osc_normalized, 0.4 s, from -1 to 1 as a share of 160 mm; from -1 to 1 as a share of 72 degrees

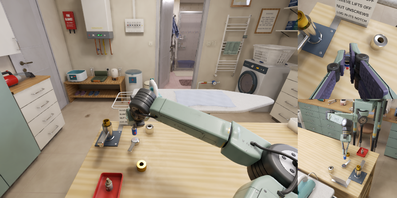R 771 81 153, 59 23 -77, 36 -93 0, 7. Camera 248 2 546, 89 2 -45, 2 -100 0

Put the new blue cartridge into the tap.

[0.182, 0.503, 0.219, -0.002, -0.002, -0.153, 1.00]
